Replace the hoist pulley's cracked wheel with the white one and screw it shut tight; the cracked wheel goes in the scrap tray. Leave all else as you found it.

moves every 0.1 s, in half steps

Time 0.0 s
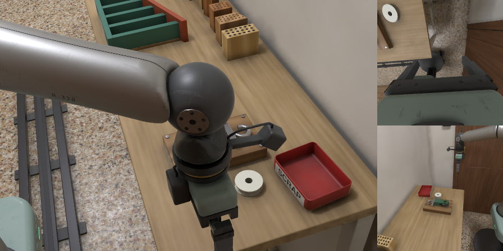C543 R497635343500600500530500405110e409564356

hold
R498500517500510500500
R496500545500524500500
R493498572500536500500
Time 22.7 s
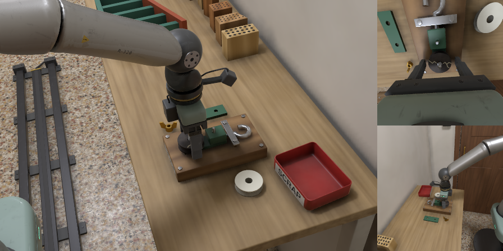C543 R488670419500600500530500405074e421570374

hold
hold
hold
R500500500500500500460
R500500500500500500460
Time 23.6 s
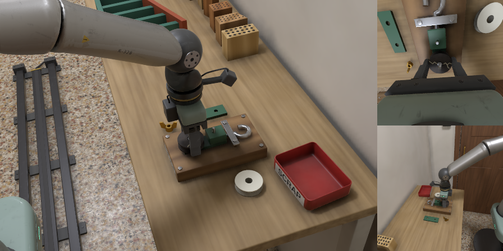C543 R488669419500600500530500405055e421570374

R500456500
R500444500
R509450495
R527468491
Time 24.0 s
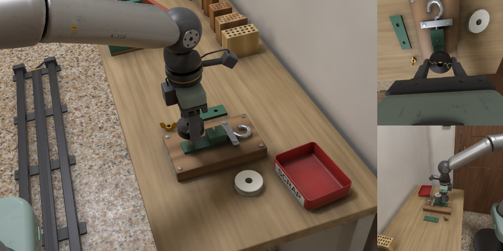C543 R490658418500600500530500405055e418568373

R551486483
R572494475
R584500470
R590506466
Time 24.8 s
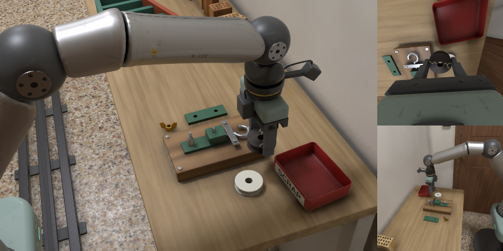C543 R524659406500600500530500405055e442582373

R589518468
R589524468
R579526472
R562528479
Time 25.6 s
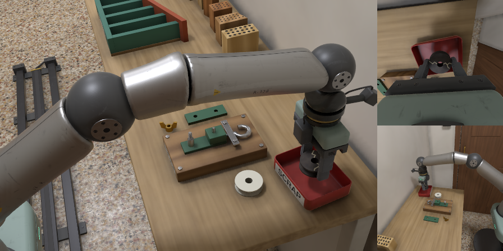C543 R549668398500600500530500405055e462602373

hold
hold
R496502505
R493506505
R494512504
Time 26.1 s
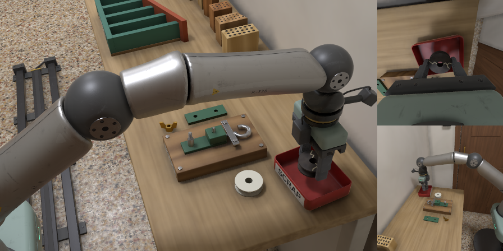C543 R548669398500600500530500405055e461602373

R497520501
R500530500
R501534498
R501530498
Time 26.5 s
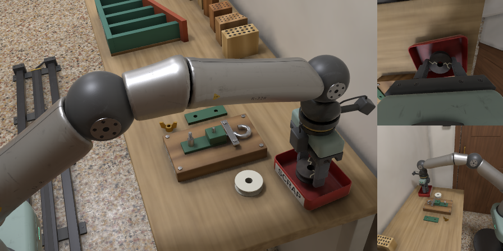C543 R548675398500600500530500405055e462602373

R500522500
R500514500
R500508500
hold
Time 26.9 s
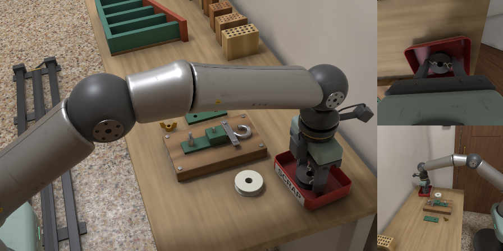C543 R548679398500600500530500405055e462603373

hold
R500500500500500500510
hold
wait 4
R500498500
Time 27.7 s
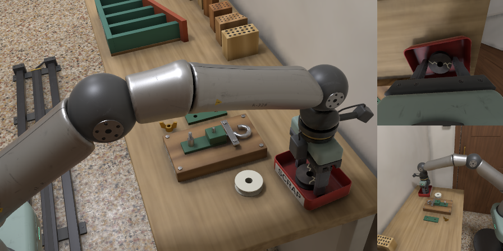C543 R548679398500600500530500405065e462603373

R500484500
R500470500
R499458502
R497456501500502500500
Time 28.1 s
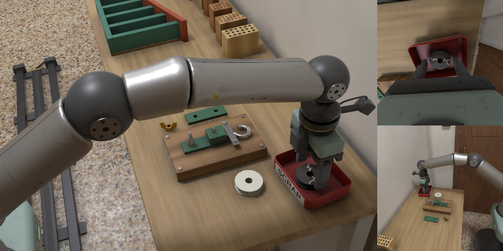C543 R548673398500600500530500405065e461602373

R483464498500514500500
R463476498500530500513
R437486496500536500500
R419496493500536500500
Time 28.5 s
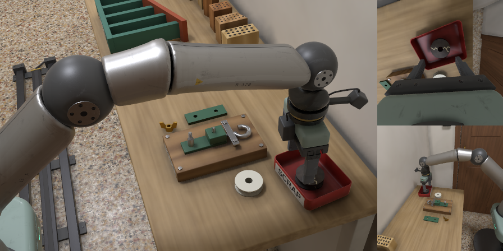C543 R540667398500600500512500401078e454593373

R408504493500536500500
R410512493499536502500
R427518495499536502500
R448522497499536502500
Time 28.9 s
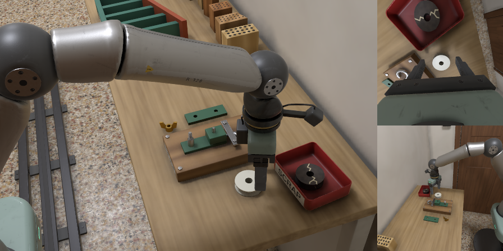C543 R523669396500600500488500401078e439580372

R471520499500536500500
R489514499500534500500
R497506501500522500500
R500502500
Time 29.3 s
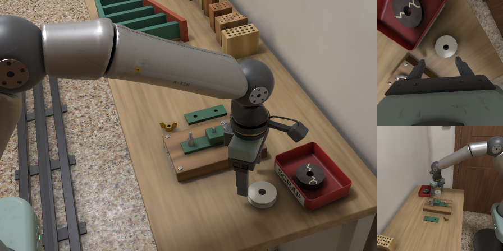C543 R517672396501600500463500407078e437578373

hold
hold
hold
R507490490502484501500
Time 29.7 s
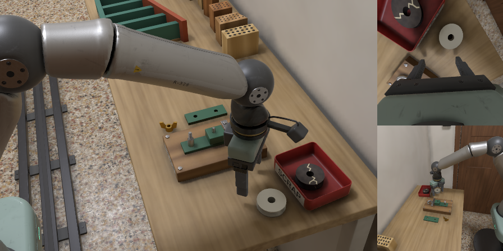C543 R517673396501600500461500408078e437578373

R513482482500468500500
R520484474500464500500
R521490475500462500500
R524498469499464502500
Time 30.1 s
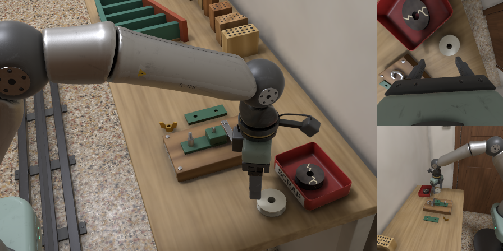C543 R520670392500600500483500402078e439579370

R522502473500464500500
R523510476500464500500
R519516476500464500500
R512516486500464500500
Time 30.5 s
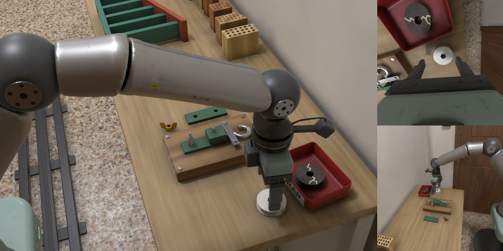C543 R526671386500600500514500401078e443582366

R503508495500466500500
R500504500500478500500
hold
hold
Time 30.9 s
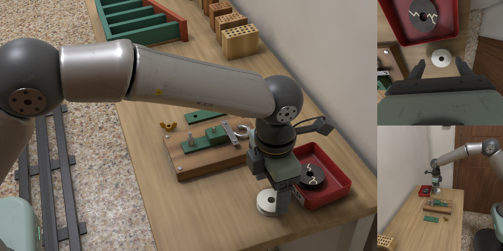C543 R526673385500600500531500405078e444582365

R500514500
R501526498
R501530498
R501526498
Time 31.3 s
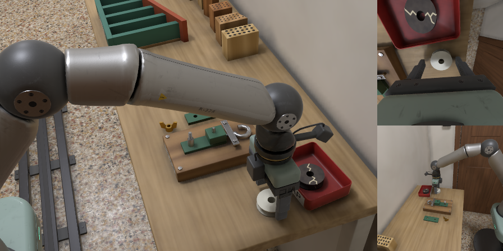C543 R526677385500600500530500405078e445583365

R500518500
R500510500
hold
hold
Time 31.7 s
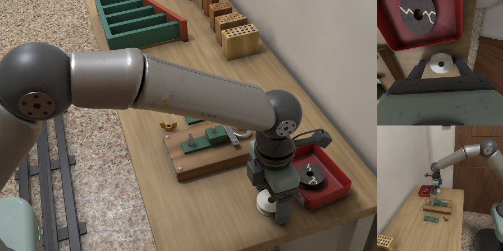C543 R526680385500600500530500405078e446584365

hold
R500500500500500500460
R500500500500500500460
R500500500500500500460
R500500500500500500490
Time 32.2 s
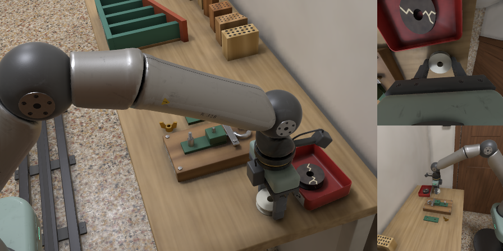C543 R526680385500600500530500405054e446584365

R500494500500500500490
R500482500500500500490
R496468503
R491460509
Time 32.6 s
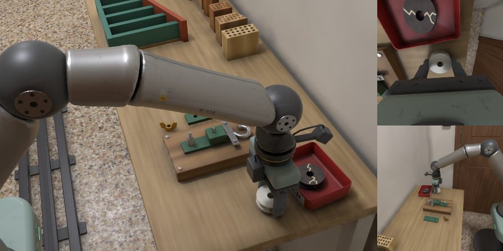C543 R526677385500600500530500405054e445583365

R478452523
R456446539
R440446553
R434454561
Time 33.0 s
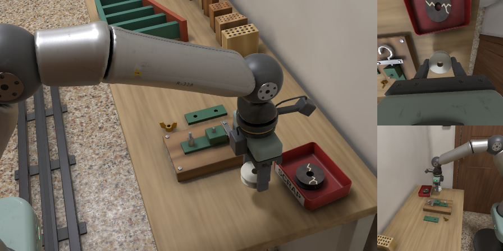C543 R518665393500600500530500405054e436577367

R431464564
R427472567
R427478567
R427484567
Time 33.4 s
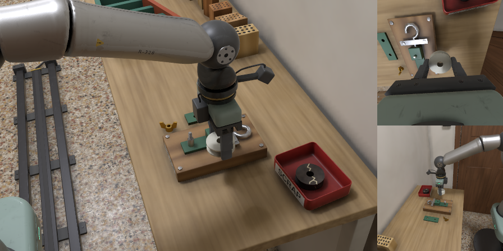C543 R504659405500600500530500405054e424571370

R432494562
R443502552
R461508534
R480512517
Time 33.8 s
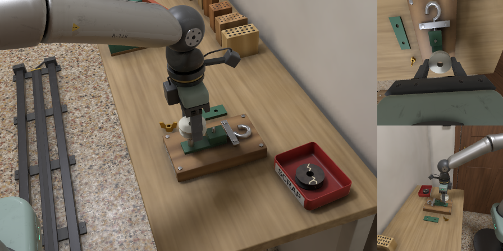C543 R489658418500600500530500405054e418568372

R492510507
hold
hold
hold
R500506500
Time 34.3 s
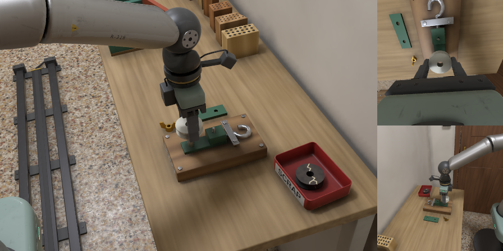C543 R488659419500600500530500405054e418568372

R500514500
R500520500
R500524500
R500526500
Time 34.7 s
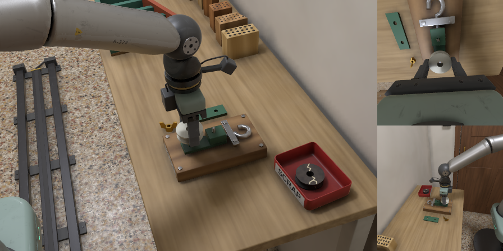C543 R488663419500600500530500405054e419569373

R500526500
R500524500
R500522500
R500516500
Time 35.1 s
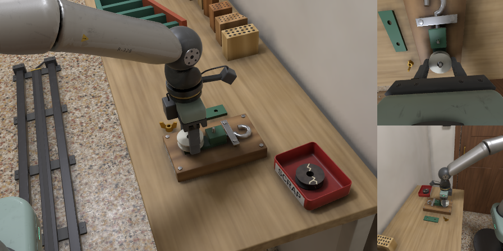C543 R488669419500600500530500405054e421570374

R501508498
R501504498
hold
R500500500
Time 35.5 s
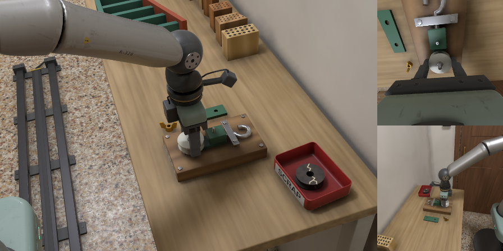C543 R488670419500600500530500405054e422570374

hold
R500500500500500500514
hold
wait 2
R500498500
